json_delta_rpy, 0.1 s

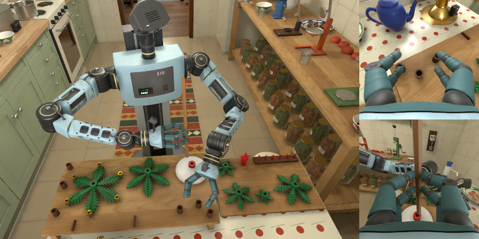R 460 54 278, 16 99 0, 98 -16 14, 7, tips 19 -13 130, 19 10 130, -19 10 130, -19 -13 131. L 649 49 136, 62 -53 -58, -66 -75 0, 69, tips 19 43 131, 19 -42 131, -19 -42 131, -19 42 131. Base. Camera 1089 -117 948, -72 18 -67, 26 97 -2

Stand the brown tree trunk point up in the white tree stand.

{"right": {"position": {"x": 2.4, "y": 4.7, "z": -6.1}, "rotation": {"roll": 0.2, "pitch": 1.1, "yaw": -0.2}, "grip": 0.00}}
